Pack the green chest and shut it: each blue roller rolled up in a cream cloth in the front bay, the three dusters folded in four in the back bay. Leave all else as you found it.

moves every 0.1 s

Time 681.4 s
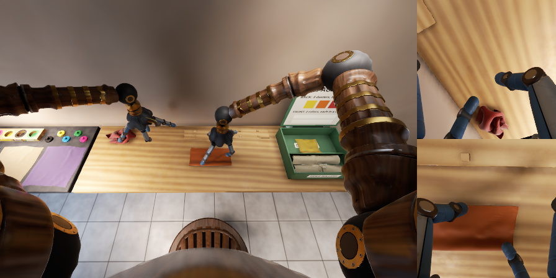C557 R518701368500600500574500432094t500443679i644500660m500557679r354500658e597564347 L418676376500600501533500406048t500534679i645500659m500466679r356500660e351562308 E500556

R493500494500489500500t500494500m500506500 L476491496
R493500493500490500500t500498500m500502500 L476492496
R493500493500490500500t500494500m500506500 L476492497
R493500494500489500500t500498500m500503500 L476492497t500501500
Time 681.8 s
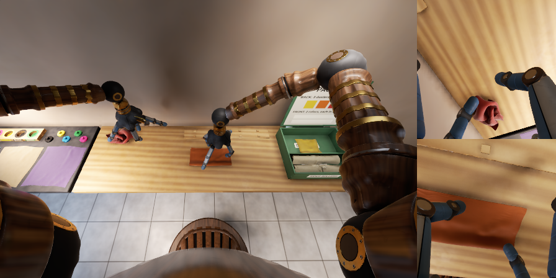C557 R515701365501600500584500445103t500439679i644500660m500561679r354500658e594564348 L407673375501600501533500406049t500534679i645500659m500466679r356500660e346558301 E500556

R494499494500489500500t500494500m500506500 L477492497
R494499494500490500500t500498500m500502500 L478493497
R494500494500490501500t500494500m500506500 L478494496
R494502494500490501500t500498500m500503500 L477494496
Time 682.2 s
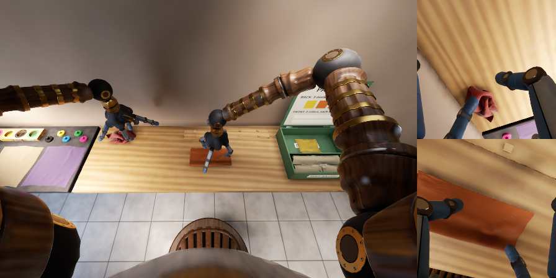C557 R512701363500600500591500460112t500434679i644500660m500566679r354500658e591564349 L397671374501600500533500406050t500535679i645500659m500466679r356500660e343556295 E500556

R494503494500491500500t500494500m500507500 L476493497
R494503494500491500500t500498500m500502500 L476494497
R494504493500491500500t500494500m500506500 L475495497
R494505493500491500500t500498500m500502500 L476495496
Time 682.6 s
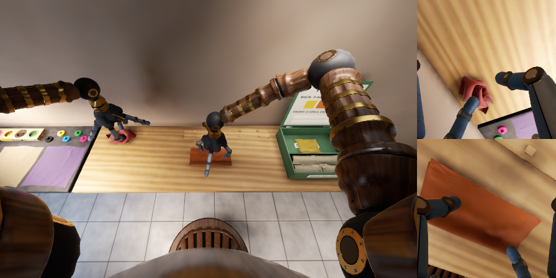C557 R509703361500600500596500473122t500429679i644500660m500571679r354500658e588565350 L386668374501600500533500406050t500535679i645500659m500466679r356500660e340554289 E500556

R494505494500491500500t500494500m500507500 L477494497
R495504495500490500500t500498500m500503500 L479495497
R496504496500490500500t500494500m500507500 L481496497
R496504496500491501500t500498500m500502500e497509500 L483496497
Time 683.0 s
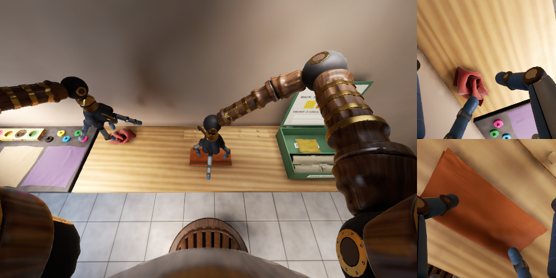C557 R506705359501600500599499488133t500424679i644500660m500576679r354500658e585567351 L376667373501600500533500406050t500535679i645500659m500466679r356500660e338553284 E500556

R497503496500491501500t500494500m500506500e498508500 L487496498
R499502497501491500500e498506500 L491497498
R500501498t500496500 L495498498
R500500499500499500500
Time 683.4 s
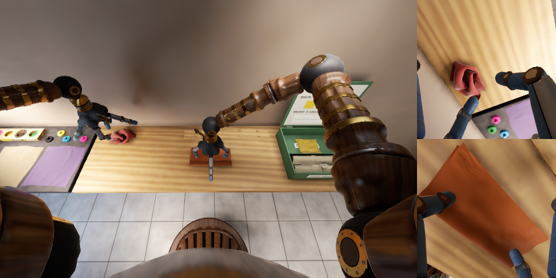C557 R505707358500600500600500499143t500418679i644500660m500581679r354500658e585569351 L371666372501600500533500406050t500535679i645500659m500466679r356500660e337553282 E500556

hold
hold
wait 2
R502499499 L502498499
hold
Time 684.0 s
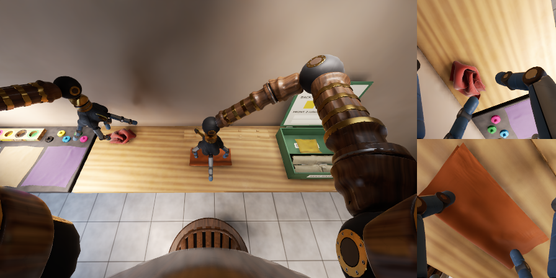C557 R505707358501600500600499499144t500418679i644500660m500582679r354500658e585569351 L371666372500600500534500406050t500535679i645500659m500466679r356500660e337552282 E500556

L502498498
L502499498
hold
L501499499
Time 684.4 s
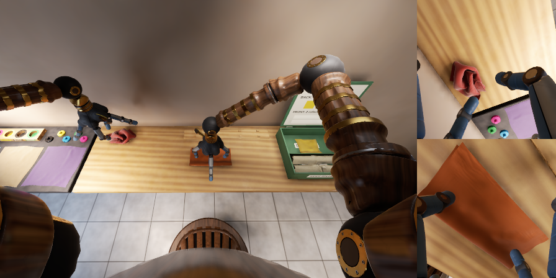C557 R505707358501600500600499499144t500418679i644500660m500582679r354500658e585569351 L371666372500600500534500406050t500535679i645500659m500466679r356500660e337552282 E500556

R501501499
R501504499
R501506499
R501507499
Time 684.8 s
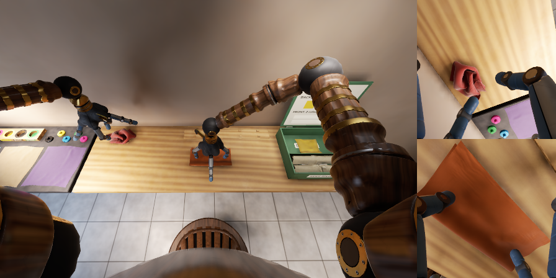C557 R505709358501600500600499499144t500418679i644500660m500582679r354500658e584570351 L371666372500600500534500406050t500535679i645500659m500466679r356500660e337552282 E500556

R501507499
R501505498e501510499
R501503499e504511498
hold
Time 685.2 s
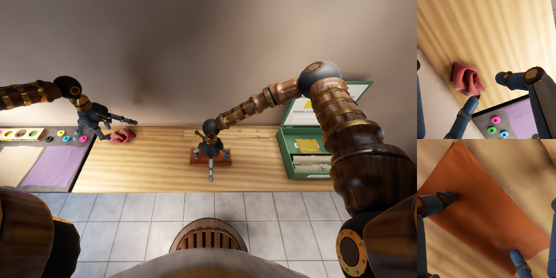C557 R505711358500600500600500499145t500418679i644500660m500582679r354500658e585574350 L371666372500600500534500406050t500535679i645500659m500466679r356500660e337552282 E500556

R501500499500503500500e504509498
R501500497500508500500m501500500e507513497
R501500496500511500500
R501500495500512500500
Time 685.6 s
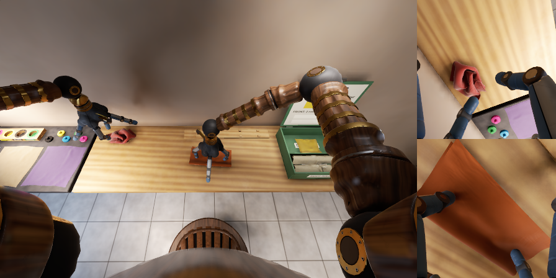C557 R505710358501600500599499487145t500418679i644500660m501582679r354500658e587576349 L371666372500600500534500406050t500535679i645500659m500466679r356500660e337552282 E500556

R501500493501513500500
R501500492501513500500m499500500
R501500491500513500500
R501500490500512500500
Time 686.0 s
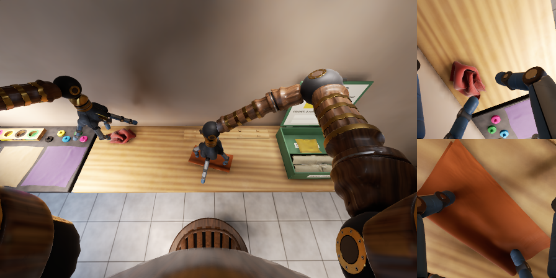C557 R505711355501600500595500468145t500417679i644500660m500582679r354500658e589578349 L371666372500600500534500406050t500535679i645500659m500466679r356500660e337552282 E500556

R500500489500512500500
R500500490500512500500
R501500491500513500500
R501500491500513500500
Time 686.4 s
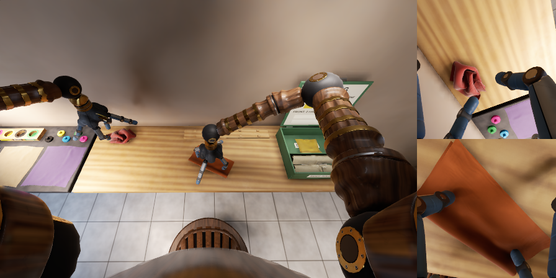C557 R505711351501600500587499450145t500417679i644500660m500582679r354500658e591581348 L371666372500600500534500406050t500535679i645500659m500466679r356500660e337552282 E500556

R501500491500513500500
R501500491500513501500
R500500492500514500500t500501499m499501500
R500500492500515500500t500501500
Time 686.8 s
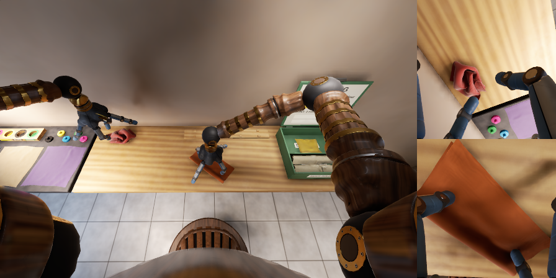C557 R505711347501600500574499433145t500418678i644500660m500582679r354500658e592584347 L371666372500600500534500406050t500535679i645500659m500466679r356500660e337552282 E500556

R500500492500514500500
R501500492500514500500
R501500492500515500500
R501500493500515500500
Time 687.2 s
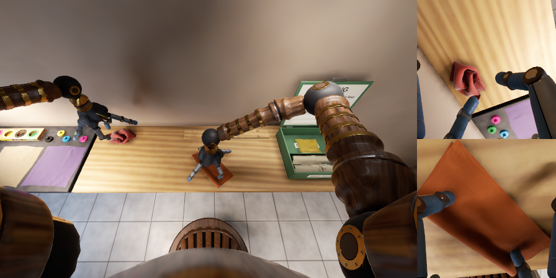C557 R505711344501600500557499418145t500418679i644500660m500583679r354500658e594587345 L371666372500600500534500406050t500535679i645500659m500466679r356500660e337552282 E500556

R501500493500514500500
R501500493500514500500m500500501
R501500493500513500500
R501500493500512500500
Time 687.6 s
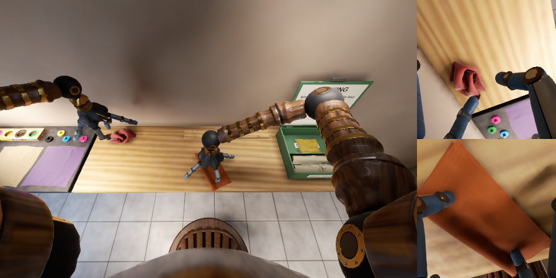C557 R505710342501600500539499408145t500418679i644500660m500583679r354500658e596591344 L371666372500600500534500406050t500535679i645500659m500466679r356500660e337552282 E500556

R501500494501512500500m499499500
R500500494501512500500t500501500i502500498r501500501
R500501494500511501500i501500499m499500500r503500502
R501501494500511501500r503500503
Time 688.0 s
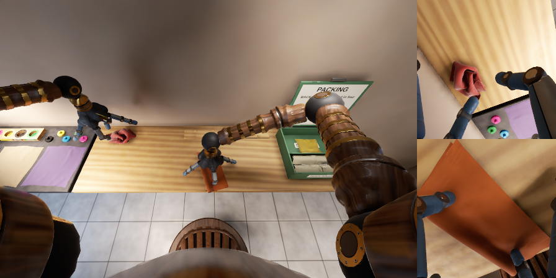C557 R505710340500600499522499403144t500418679i643500661m500582679r356500659e598594342 L371666372500600500534500406050t500535679i645500659m500466679r356500660e337552282 E500556

R501500494501511500500t500501500i501500499m500499500r503500502
R501500494501511500500i501500499
R501500496500511500500r502500501
R501500497500511500500t500501500
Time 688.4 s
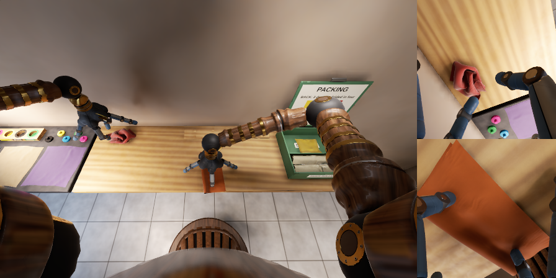C557 R505710338500600499505499400143t500419679i641500662m500581679r359500661e600597340 L371666372500600500534500406050t500535679i645500659m500466679r356500660e337552282 E500556

R500500497501509500500
Rr499500500
hold
Ri503500497r499500500
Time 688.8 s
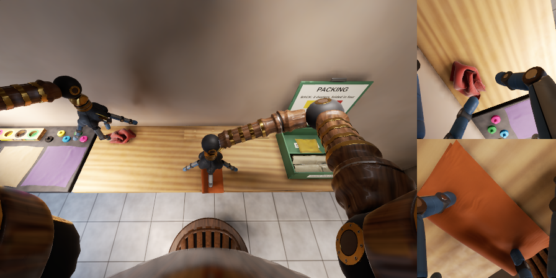C557 R504710337500600500499500400142t500420679i641500662m501581679r357500660e600599340 L371666372500600500534500406050t500535679i645500659m500466679r356500660e337552282 E500556

Rr499500499
hold
R501500499r498500498
R501500498i505500496
R501500497
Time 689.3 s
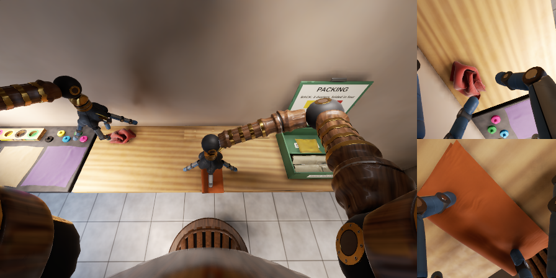C557 R504710337500600500500500400142t500420679i640500663m501581679r359500662e600599340 L371666372500600500534500406050t500535679i645500659m500466679r356500660e337552282 E500556

hold
hold
hold
R501497499
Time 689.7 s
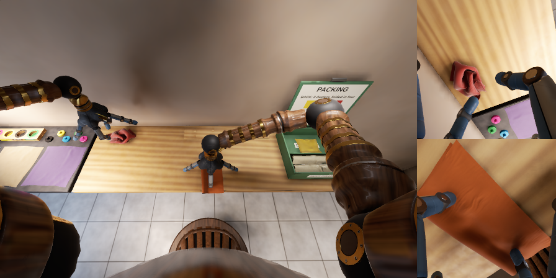C557 R504710337501600500500500400141t500420679i644500660m500581679r359500662e600599340 L371666372500600500534500406050t500535679i645500659m500466679r356500660e337552282 E500556

R501493499t500501500
R501490499t500498500i503500498m500502500r495500496
R501491498t500499500m499500500
R501494498t500501500i501500499m500498500r497500497
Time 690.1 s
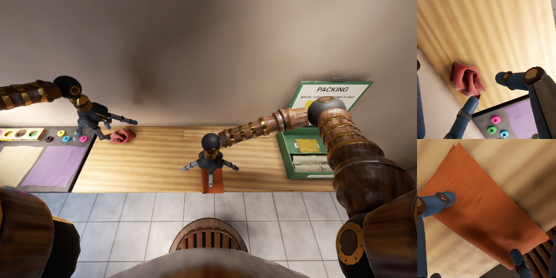C557 R504707337500600500500500400143t500419679i645500658m500581679r355500659e601597340 L371666372500600500534500406050t500535679i645500659m500466679r356500660e337552282 E500556

R501496498501500500500i501500499m500499500r498500498
R501497496502500500500m500499500r499500499
R501497494502500500500i498500501m500499500r501500501
R502497493502500500500t500503500i501500499m500496500r499500500
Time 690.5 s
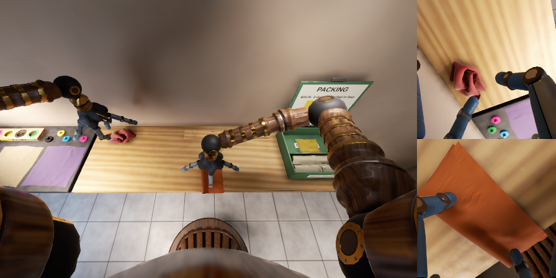C557 R505706335500600503499503400140t500421679i644500659m500580679r355500658e601597340 L371666372500600500534500406050t500535679i645500659m500466679r356500660e337552282 E500556

R502497493502500500500i501500499
R502498492502500500500t500503500m500496500
R502498491502500500500t500505500m500495500
R502498490502500500500t500502500
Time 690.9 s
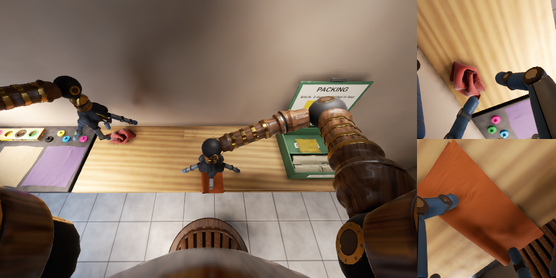C557 R505705332501600506500506400130t500426679i646500657m500575679r355500659e601597340 L371666372500600500534500406050t500535679i645500659m500466679r356500660e337552282 E500556

R502498489502500500500t500504500m500495500
R502498489502500500500t500504500m500495500
R502498488m500495500
R502499488502500500500t500505500m500495500
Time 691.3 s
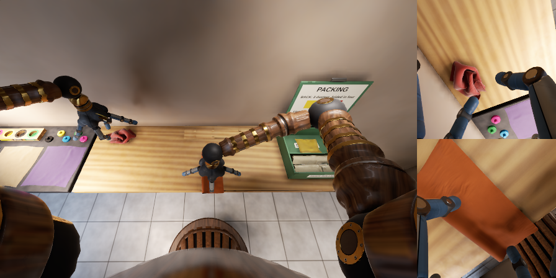C557 R506704328501600508499508400120t500430679i646500657m500569679r355500659e602598339 L371666372500600500534500406050t500535679i645500659m500466679r356500660e337552282 E500556

R502499488t500505500m500495500
R502499488502500500500t500505500m500495500
R502499488502500500500t500505500m500495500
R502499489502500500500t500505500m500495500
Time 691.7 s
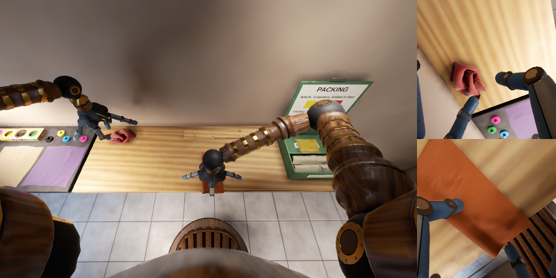C557 R506704323500599511499511401108t500436679i646500657m500564679r355500659e601600339 L371666372500600500534500406050t500535679i645500659m500466679r356500660e337552282 E500556

R502499489502500500500t500505500m500495500
R502499490t500505500m500495500
R501499490502500500500t500505500m500495500
R502500490503500500500t500505500m500494500
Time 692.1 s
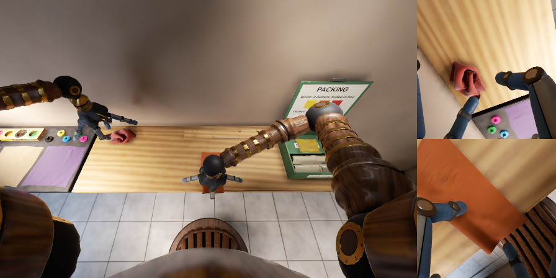C557 R506704319500599514499514401096t500442679i646500657m500558679r355500659e601602338 L371666372500600500534500406050t500535679i645500659m500466679r356500660e337552282 E500556

R502501489504500500500t500501500i500500501m500498499r499500499
R502502489505500500500t500501500i498500502m500498499r501500500
R501503489505500500500t500504500i501500500m500495500r499500499
R501503489505500500500t500505500m500496500
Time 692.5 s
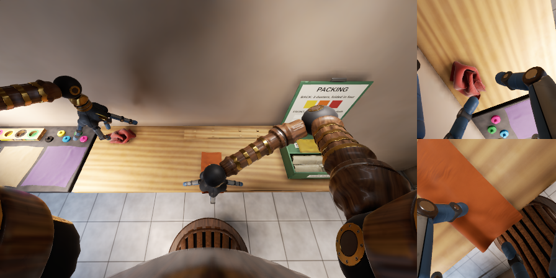C557 R507705315500598521499521402088t500446679i646500657m500554679r358500661e599605338 L371666372500600500534500406050t500535679i645500659m500466679r356500660e337552283 E500556

R502503489505500500500t500505500i501500499m500496500
R502504490505500500500t500505500m500495500
R502505492505500500500t500505500i501500499e491505500
R501504493505500500500t500505500m500496500
